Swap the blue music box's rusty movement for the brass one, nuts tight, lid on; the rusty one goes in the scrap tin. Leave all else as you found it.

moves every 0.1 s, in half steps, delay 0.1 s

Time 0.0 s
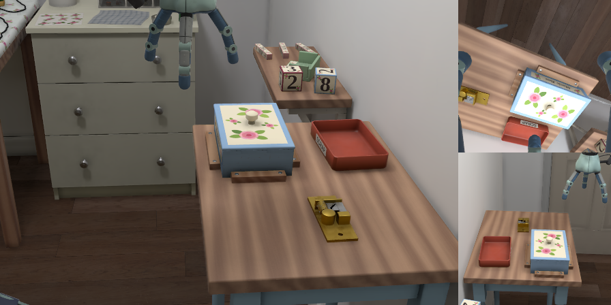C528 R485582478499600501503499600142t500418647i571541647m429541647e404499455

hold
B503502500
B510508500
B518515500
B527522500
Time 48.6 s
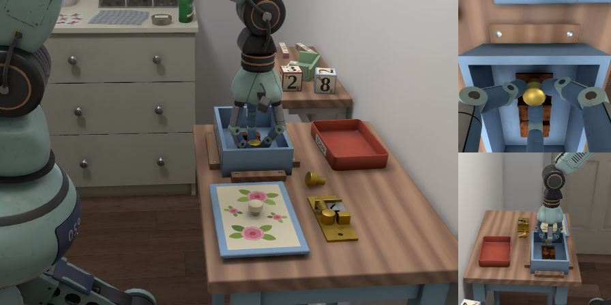C528 R515626494500600500404500528023t500480646i517508646m484510646e452504482

R500500500500542500500t500498499
R500500500500588500500m498501500
R500500500500608500500i502501500
R500500500501612498500t500499501i502502501m499500501
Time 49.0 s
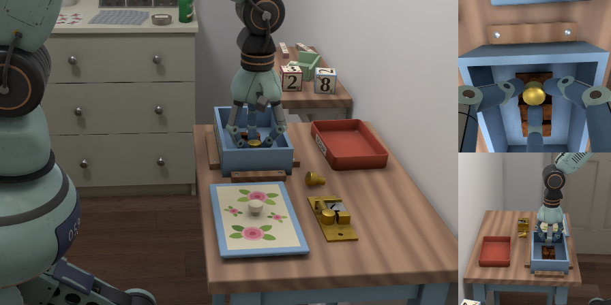C528 R515626494500600500422500563028t500478645i518510645m481512645e452504483

R500500500501610498500i502502501m498500501
R500500500500610500500t500498501
R500502500500610500500
R500502500501610498500i501501500
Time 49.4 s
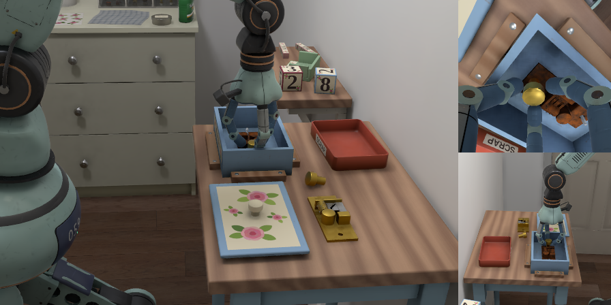C528 R515626494500600500494500600031t500476646i520512646m479512646e452504483

R500500500501610498500
R500498500502610501500t500505500i497498500m504498500
R500500500502610501500
R500500500501604498500t500505500m504498500
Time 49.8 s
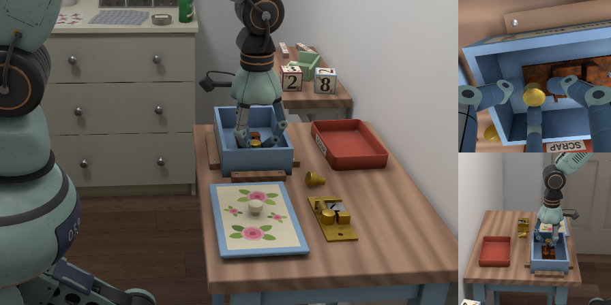C528 R515626494500600500570500572029t500478647i520512646m480511647e452504482

R500500500500566500500t500504500i496498500m504498500
R500500500500526500500t500501500i496498500m500499500
Rt500508497i491495496m510493495
Rt500514493i484491491m517489490
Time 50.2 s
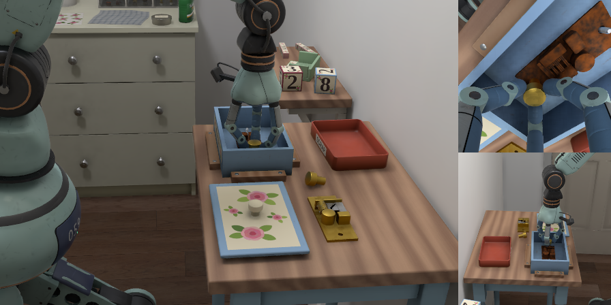C528 R515626494500600500592500538023t500481647i516509647m483511647e452504483

R500500500500490500500t500515492i483490489m519488488
R500500500500452500500t500513493i486492491m517489490
R500500500500412500500t500511494i487492492m515490491
R500498500500392500500
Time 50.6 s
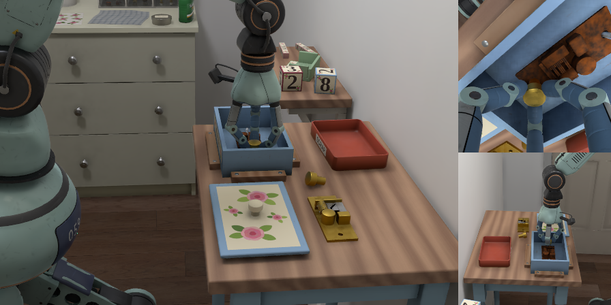C528 R515626494500600500581500559020t500482646i515509645m484510646e452504482

R500498500499388502500t500513494i486491492m517490490
R500498500499388502500t500514493i485491491m518489489
R500498500500388500500t500515493i484490490m519489489
R500498500500390500500i484491491m518489490
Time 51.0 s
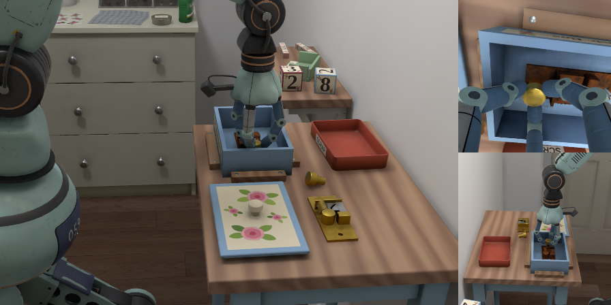C528 R515626494500600500511500599020t500482646i515509645m484509646e452504482

R500498500500388500500
R499498502500390500500t500514493i485491491
R499498502498388499500t500511495i488493494m513492493
R500498500497388500500t500504498i496498498m505497498
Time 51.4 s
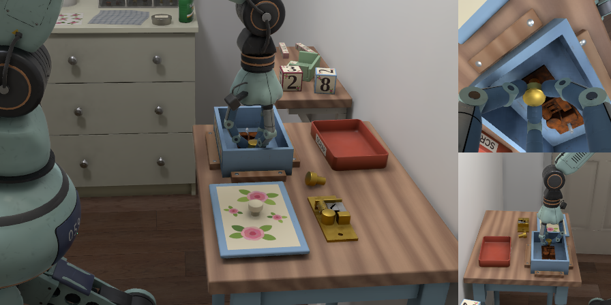C528 R515626494500600501433500574020t500482646i515508645m484509646e452504482

R502498501499396502500t500499500i501501500m499501500
R502500501500434500500t500497500i503502500m497502500
R500500500500484500500t500497500m497502500
R499500502500544500500t500497500
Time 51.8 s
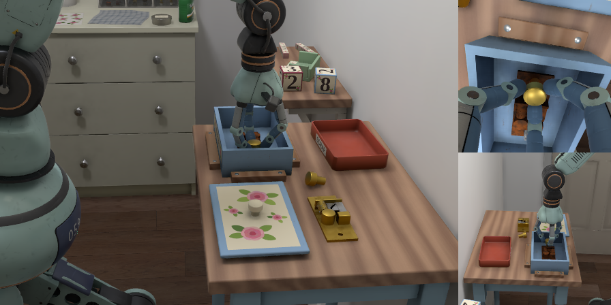C528 R515626494500600500403500524025t500480646i518511646m483510646e452504482

R500500500500588500500i501500500m498501500
R500500500501608498500i502501500
R500500500501610498500t500499500m498501500
R500500500500610500500
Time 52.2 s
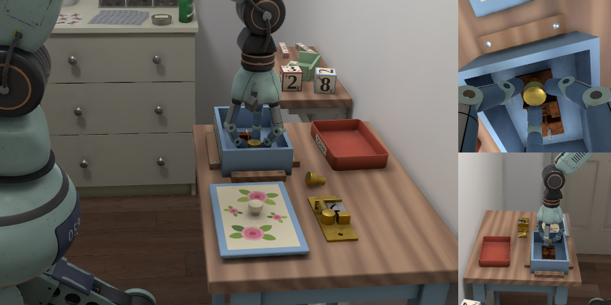C528 R515626494500600500429500571029t500477646i519511646m481512646e452504482

R500500500500612500500t500499501i502501501
R500500500501610498500
R500500500501612498500t500499500
R500500500502612501500
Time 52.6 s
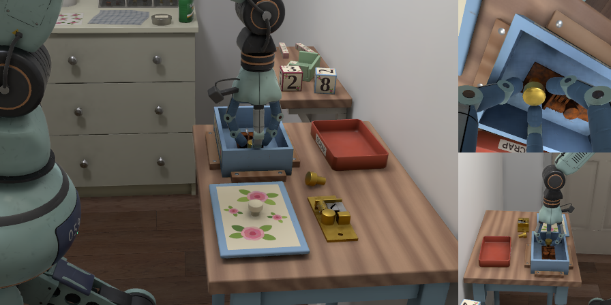C528 R515626494501600500515500599032t500476647i521512646m479512646e452504482

R500500500502610501500t500506500i496498500m503498500
R500500500500614500500t500505500
R500500500500606500500i496497500m503498500
R500500500501566498500i496497500m504498500
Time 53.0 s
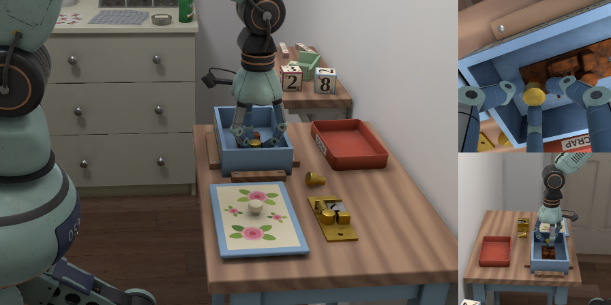C528 R515626494500600500583500555026t500480647i518511647m481511646e452504483

Rm504498500
R500500500500504500500i499500500m500499500
Rt500507497i492496496m507496496
Rt500513494i485492491m513492492
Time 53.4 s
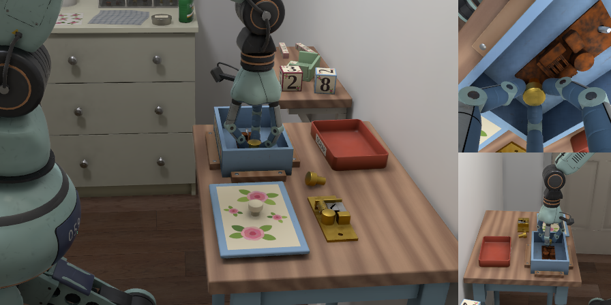C528 R515626494500600500592500538023t500480647i517509647m483510647e452504482

R500500500500492500500t500516493i481490489m517490490
R500500500500452500500
R500500500500412500500
R500500500500392500500i483489490
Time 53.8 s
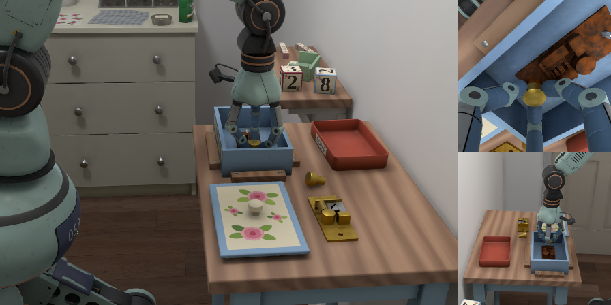C528 R515626494500600500581500559020t500482646i515509646m484509645e452504482

R500500500500388500500
R500500500499390502500
R500500500497388500500
R500500500500388500500
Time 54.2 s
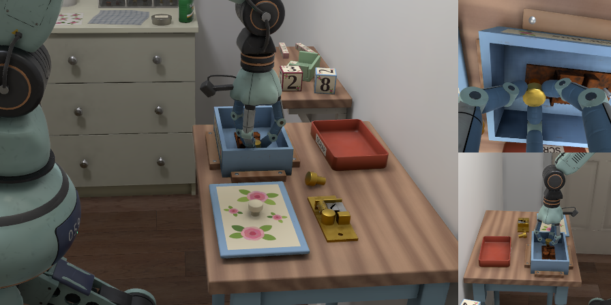C528 R514626494500600500521500598020t500482646i515509646m484509645e452504482

R500498500500390500500
R502500501500388500500
R500500503500388500500t500510495i488491493m513493493
R500498500500390500500t500504498i495497498m504497498
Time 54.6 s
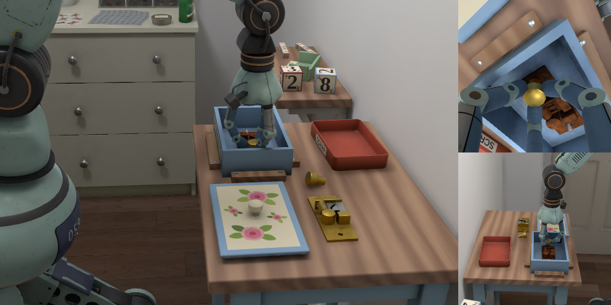C528 R515626494500600500433500574020t500482646i515509646m484509645e452504482

R500500500500396500500t500499500i500501500m499501500
R502500501500436500500t500497500i502502500m497502500
R500500503500486500500t500496500i503502500m496502500
R499500502500544500500
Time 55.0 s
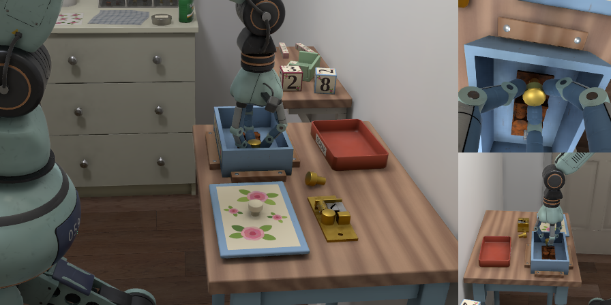C528 R515626494500600501403500524025t500479646i517511646m483510646e452504482

R500500500500588500500m499500500
R500500500500606500500t500499500i502501500
R500500500500612500500t500499500m499500501
R500500500500610500500i502501500m499501501
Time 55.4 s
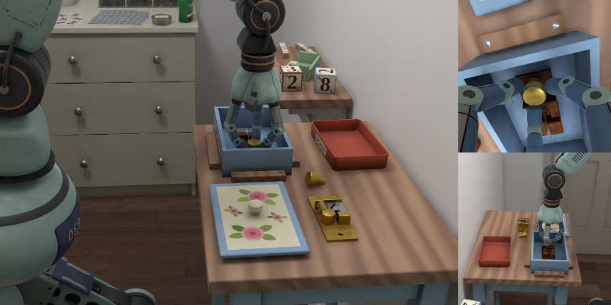C528 R515626494500600500437500578029t500477646i519511646m481511646e452504482

R500500500500610500500t500499500
R500500500500612500500m499501500
R500500500501612498500
R500500500501610498500
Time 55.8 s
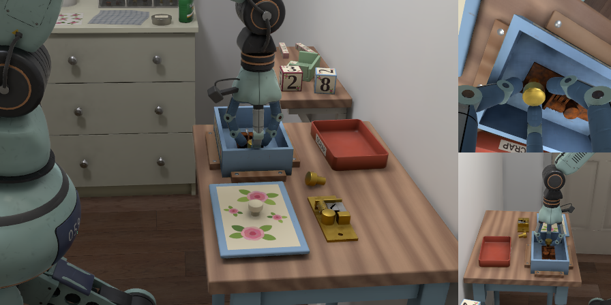C528 R515626494500600500515500599032t500476646i521512646m479512646e452504482

R500500500500612500500t500504500i496497500m504498500
R500502500500612500500m504498500
R500502500501604498500t500504500m504498500
R500500500501566498500t500504500i496498500m504498500
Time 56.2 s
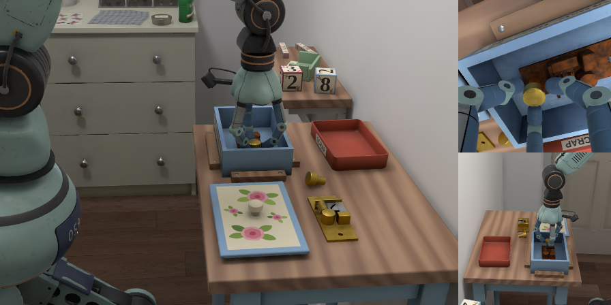C528 R515626494500600500583500556026t500479646i518510647m482511646e452504483

Rt500502499i497498499m503498499
R500500500500504500500t500507497i490495495m509494495
Rt500511494i485492491m515490491
Rt500512494i484491491m515490491
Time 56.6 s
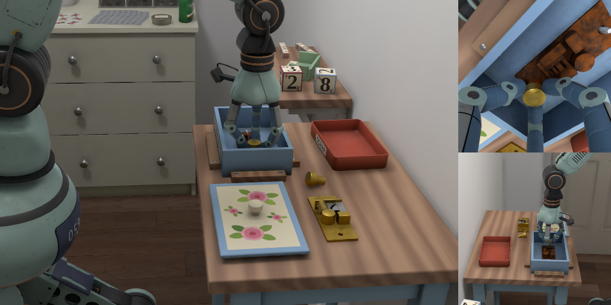C528 R515626494501600500592500539021t500481646i516509646m484510646e452504483

R500498500500492500500m515490491
R500498500500454500500
R500498500499412502500t500512495i484491491m516490491
R500498500499392502500t500513494m517490490
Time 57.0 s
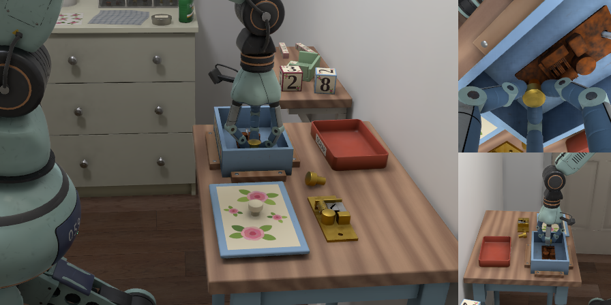C528 R515626494500600500581500559020t500482645i515508645m484509646e452504483

R500498500500388500500
R500498500500390500500
R500498500499388502500
R500498500499388502500
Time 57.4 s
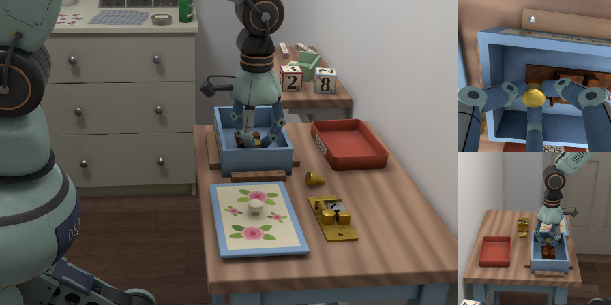C528 R514626494500600500511500599020t500482646i515508645m484509646e452504483

R500498500500386500500
R500498500500386500500
R500498500500390500500t500510496i487493494m513493494
R502498501500388500500t500503499i496498498m504497498
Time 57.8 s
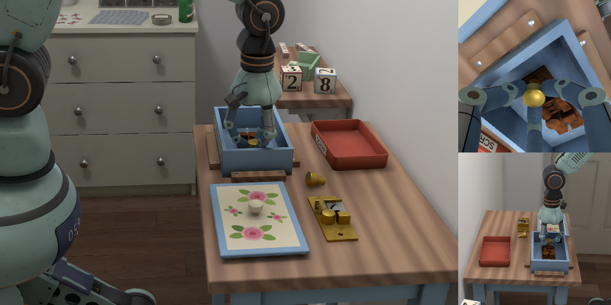C528 R514626494500600500441500581020t500482646i515508645m484509645e452504482

R499498502500396500500t500499500i501501500m499500500
R499498502498434499500t500497500i502502500m497501500
R499500502498484499500i502502500m497502500
R500500500500544500500
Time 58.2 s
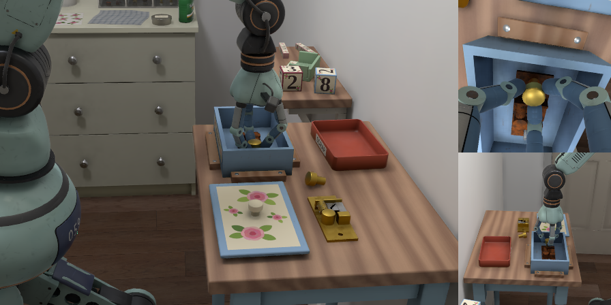C528 R515626494500600500403500524025t500479646i518509646m483510646e451504482

R500500500502588501500t500499500m499501500
R500500500500606500500i501501500m499500500
R500500500500612500500t500499500i502501500m499501500
R500500500500610500500t500498500m498501500
